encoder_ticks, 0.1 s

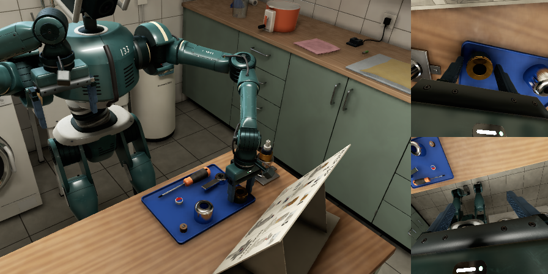R joints 127 51 -89 110 -57 108 -114, 351 -207 366, 0 0 -100, 0 -100 0, 110. L joints 88 35 -107 77 -87 71 41, 540 213 26, 0 -2 -100, -2 -100 2, 66. Torso joints 407. Base. Camera 1101 -419 821, -63 53 -57, 62 78 5
3488,2625,1039,3305,1403,3282,748,110,3049,2449,830,2927,1060,2858,2509,66,407,0,0,2048

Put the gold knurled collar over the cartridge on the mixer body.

3488,2625,1039,3305,1403,3282,748,110,3050,2450,828,2933,1054,2855,2515,26,407,0,0,2048
